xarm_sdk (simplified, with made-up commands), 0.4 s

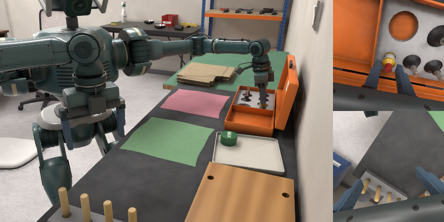R 474 -78 161, 0 0 -100, 0 100 0, 110. L 333 640 59, 15 13 -98, -64 77 0, 30. Base. Camera 1051 -230 494, -78 46 -42, 50 86 1
right.set_servo_cartesian([474.2, -77.7, 161.3, 180.0, 0.0, 180.0])
right.set_gripper_position(850)
left.set_servo_cartesian([333.0, 640.1, 59.1, -180.0, 11.6, -140.4])
left.set_gripper_position(230)
base.move(0.0, 0.0, 0.0)

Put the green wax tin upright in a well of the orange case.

right.set_servo_cartesian([474.2, -77.7, 161.4, 180.0, 0.0, 180.0])
left.set_servo_cartesian([338.1, 627.9, 83.6, -179.9, 11.5, -142.2])
left.set_gripper_position(540)
base.move(-0.1, 0.0, 0.0)
